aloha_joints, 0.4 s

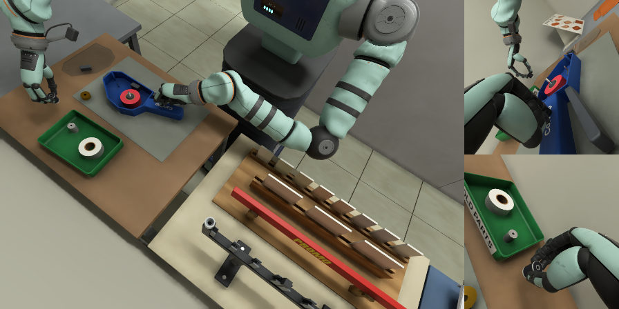R joints 82 76 -88 80 117 -40 0, 603 -360 922, 0 0 -100, 90 44 0, 10, tips 13 29 104, 20 51 105, 6 51 105. L joints 51 18 -58 106 35 -57 45, 427 -149 890, 23 -37 -90, -48 76 -43, 0, tips 18 -37 67, 14 -43 105, 5 -37 62. Torso joints 236. Base. Camera 719 195 1483, -43 -15 -89, -57 81 14
[0.889, 0.306, -1.016, 1.844, 0.614, -0.993, 0.787, 0.00, 0.018, -0.037, 0.067, 0.014, -0.043, 0.105, 0.005, -0.037, 0.062, 1.423, 1.330, -1.536, 1.398, 2.043, -0.693, -0.009, 0.12, 0.013, 0.029, 0.104, 0.020, 0.051, 0.105, 0.006, 0.051, 0.105, 0.236, 0.000, 0.000, 0.000]

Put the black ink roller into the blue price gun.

[0.886, 0.300, -1.028, 1.817, 0.610, -0.982, 0.779, 0.00, 0.018, -0.037, 0.068, 0.014, -0.040, 0.104, 0.005, -0.036, 0.063, 1.495, 1.554, -1.676, 1.861, 1.667, -0.573, 0.388, 0.00, 0.014, 0.043, 0.099, 0.019, 0.044, 0.102, 0.005, 0.044, 0.102, 0.235, 0.000, 0.000, 0.000]
